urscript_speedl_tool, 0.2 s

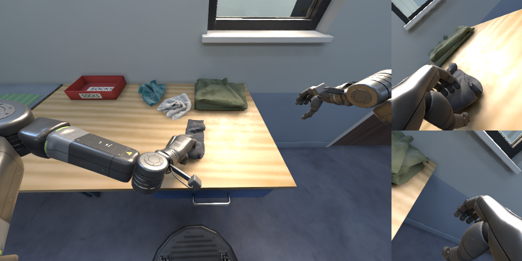R 439 343 421, 2 98 17, 13 -18 98, 63, tips 15 8 124, 21 86 125, 4 86 125, -12 86 122, -28 88 110. L -24 437 268, 13 95 30, -39 33 -86, 49, tips 15 -15 124, 21 -78 126, 4 -78 126, -13 -79 122, -28 -81 109. Base. Head -2 39. Camera 1266, 0 75 66, 100 0 0

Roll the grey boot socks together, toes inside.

speedl(in_tool([0.000, 0.000, 0.000, 0.00, 0.00, 0.00]), a=5) # right
rq_move(87) # right
set_thumb([0.000, 0.000, 0.000]) # right
set_index([0.000, 0.000, 0.000]) # right
set_middle([0.000, 0.000, 0.000]) # right
set_ring([0.000, 0.000, 0.000]) # right
set_little([0.000, 0.000, 0.000]) # right
speedl(in_tool([-0.002, -0.008, 0.015, 0.09, 0.00, 0.00]), a=5) # left
rq_move(149) # left
set_thumb([0.000, -0.039, -0.005]) # left
set_index([0.000, 0.026, -0.005]) # left
set_middle([0.000, 0.015, -0.005]) # left
set_ring([0.000, 0.033, 0.000]) # left
set_little([0.000, 0.032, 0.000]) # left
set_base([0.000, 0.000, 0.00])
set_head([0.00, 0.00])
